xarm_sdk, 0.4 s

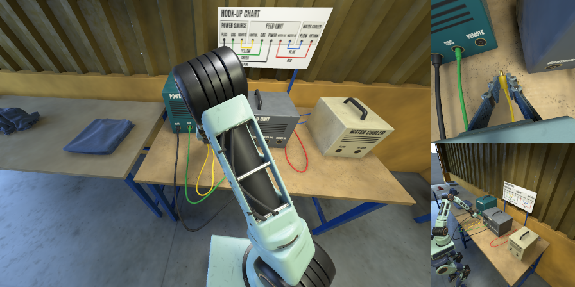R 593 247 64, 54 8 -84, 15 -99 0, 18. Base. Camera 0 142 662, 69 7 -72, 10 -100 0
arm.set_servo_cartesian([592.6, 247.2, 64.1, -179.9, -32.9, 8.3])
arm.set_gripper_position(112)
base.move(0.0, 0.0, 0.0)

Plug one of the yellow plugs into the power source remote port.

arm.set_servo_cartesian([636.6, 291.2, 87.7, -180.2, -22.5, 9.3])
arm.set_gripper_position(0)
base.move(0.1, 0.0, 0.0)
